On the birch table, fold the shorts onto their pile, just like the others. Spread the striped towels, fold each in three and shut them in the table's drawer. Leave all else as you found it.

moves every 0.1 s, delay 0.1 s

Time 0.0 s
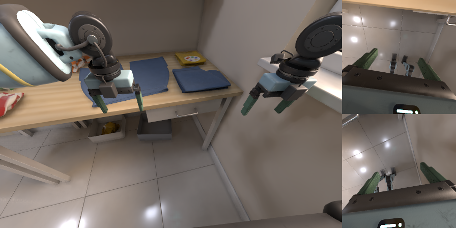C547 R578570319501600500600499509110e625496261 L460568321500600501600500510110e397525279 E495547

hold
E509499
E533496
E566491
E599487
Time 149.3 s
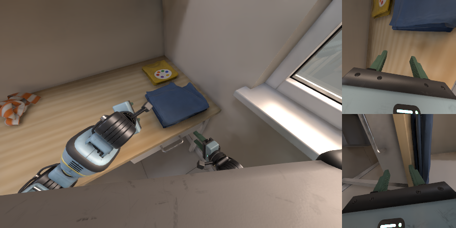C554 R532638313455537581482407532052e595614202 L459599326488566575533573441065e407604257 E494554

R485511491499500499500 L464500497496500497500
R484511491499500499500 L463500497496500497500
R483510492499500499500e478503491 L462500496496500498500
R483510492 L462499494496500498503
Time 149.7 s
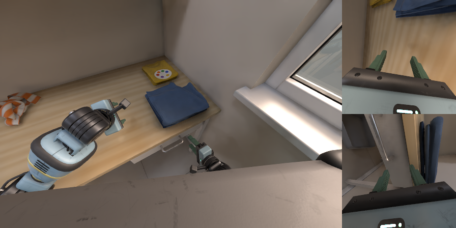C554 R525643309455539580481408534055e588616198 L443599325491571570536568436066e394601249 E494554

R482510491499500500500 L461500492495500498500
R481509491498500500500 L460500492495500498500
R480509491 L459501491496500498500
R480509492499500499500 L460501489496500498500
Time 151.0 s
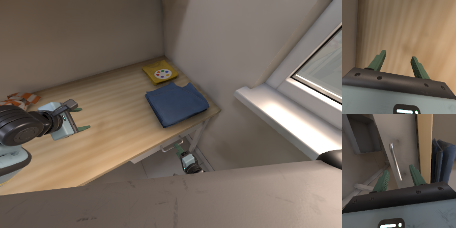C554 R509650301455542579480409537055e570616192 L410599317496579561541558429069e372586226 E494554

R495504507
R494505508500500500491
R493505508
R493505508500500500487
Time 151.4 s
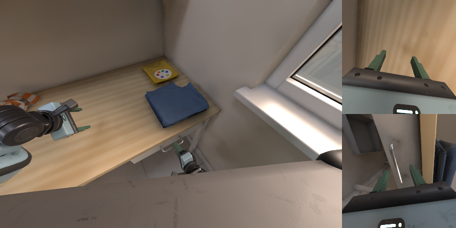C554 R507652304456542579480409537055e569617195 L410599317496579561541558429069e372586226 E494554

R494505509
R494505509
R495504507
R496503505e500502507
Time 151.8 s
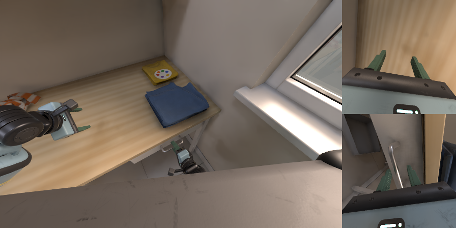C554 R504655308456542579480409537042e566619199 L410599317496579561541558429069e372586226 E494554

Re502502504
R500500501500500500497
R500500500500500500497
hold
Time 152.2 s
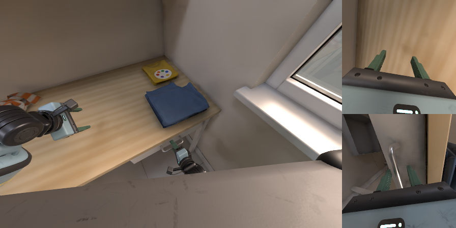C554 R503655309455542579480409537040e566620201 L410598317496579561541558429069e372586226 E494554

hold
hold
R500500500500500500488
hold
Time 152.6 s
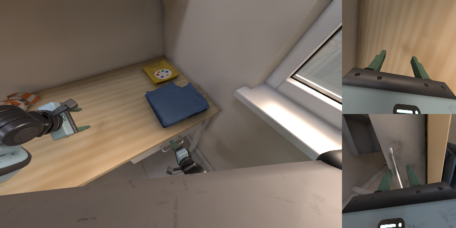C554 R503655309455542579480409537032e566620201 L410598317496579561541558429069e372586226 E494554

hold
hold
R500500500500500500486
hold
hold
